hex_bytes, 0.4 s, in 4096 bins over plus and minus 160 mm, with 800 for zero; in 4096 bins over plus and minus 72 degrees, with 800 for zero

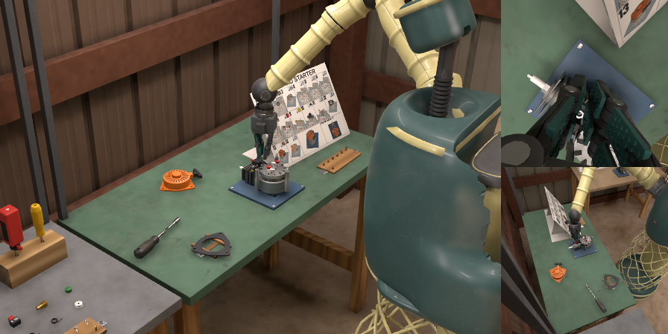R 50 1166 2112, 0 100 0, 96 0 -29, 9. Base. Camera 1279, 0 50 86, 100 0 0

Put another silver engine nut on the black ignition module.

801800848800800800FEE800800800
